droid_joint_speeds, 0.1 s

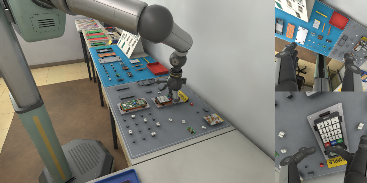R joints 62 65 -86 85 -66 -10 53, 477 -461 36, 1 0 -100, 58 81 0, 26, tips 0 -23 129, 23 101 130, 0 21 131, -23 100 132. L joints 130 4 -125 74 -72 47 -115, 595 51 429, 0 0 -100, 0 -100 0, 126, tips 0 76 145, 23 -74 147, 0 -74 147, -23 -74 147. Torso joints 881. Base. Camera -113 -866 557, 54 63 -56, 76 -65 0

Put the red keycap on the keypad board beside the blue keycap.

[0.19, -0.66, 0.01, -1.64, -0.10, 0.39, -0.49, 0.80, 0.000, 0.000, 0.000, 0.000, 0.000, 0.000, 0.000, 0.000, 0.000, 0.000, -0.008, 0.018, 0.00, 0.00, 0.00, 0.00, 0.00, 0.00, 0.00, 0.00, 0.000, 0.000, 0.000, 0.000, 0.000, 0.000, 0.000, 0.000, 0.000, 0.000, 0.000, 0.000, 0.001, 0.000, 0.000, 0.00]
